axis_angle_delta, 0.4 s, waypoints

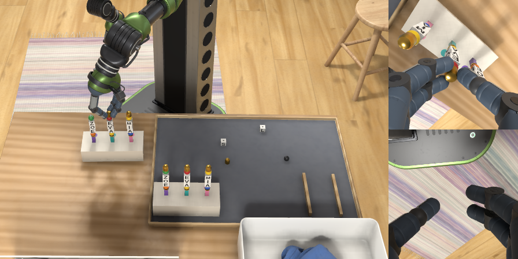R 73 -199 641, 0 0 -100, 100 0 0, 27, tips 0 -23 145, 12 22 147, -12 22 147. L 603 320 989, 0 0 -100, 97 -25 0, 5, tips 0 12 146, 12 -8 147, -12 -11 147. Base. Camera 1330 1181 2102, -54 -42 -73, -63 78 2

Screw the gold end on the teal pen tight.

right position: 0.0 0.0 0.0; rotation: -0.97 -0.23 -0.01 0.1; gripper: 2.7; thumb: 0.0 0.0 0.0; index: 0.0 0.0 0.0; middle: 0.0 0.0 0.0
left position: 0.0 -0.2 -0.1; rotation: -0.01 0.00 -1.00 46.3; gripper: 0.0; thumb: 0.0 -1.1 -0.5; index: 0.0 0.6 -0.3; middle: 0.0 0.8 -0.3
base: 0.0 0.0 0.0
